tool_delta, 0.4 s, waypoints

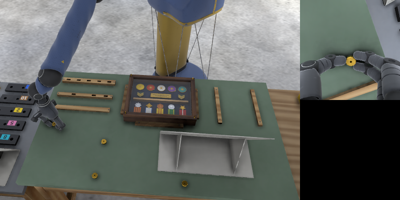R -462 1092 719, 1 100 0, -82 0 57, 16, tips 0 -20 159, 15 17 160, -15 19 160. Base. Camera 1094, 1 78 63, 100 -1 0

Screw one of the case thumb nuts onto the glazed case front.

R500500502500500500484t500504497i500498498m500495498 B500500500
